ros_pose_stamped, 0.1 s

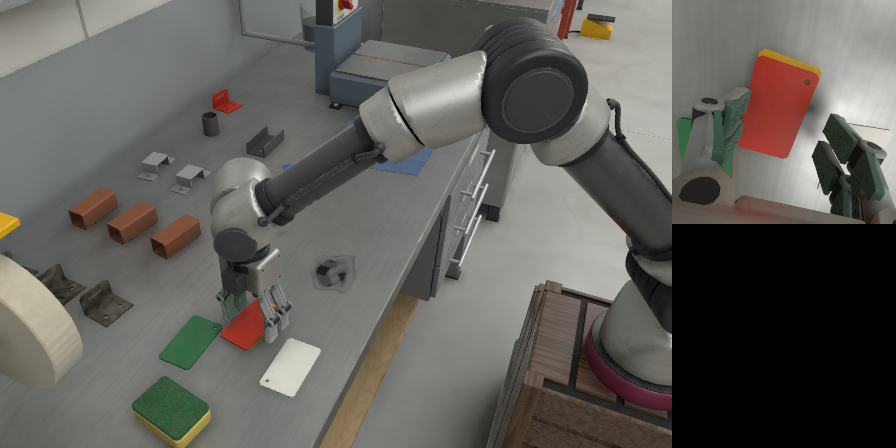R 476 -677 32, 0 -1 -100, 13 99 -1, 73. Camera 1006 -299 730, -72 -32 -62, -41 91 1
pose: {position: {x: 0.4757, y: -0.6771, z: 0.0317}, orientation: {x: 0.066, y: 0.998, z: -0.007, w: 0.003}}
gripper: {position: 0.0734}

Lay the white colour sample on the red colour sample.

pose: {position: {x: 0.4992, y: -0.6380, z: 0.0428}, orientation: {x: 0.035, y: 0.999, z: -0.002, w: 0.002}}
gripper: {position: 0.0784}
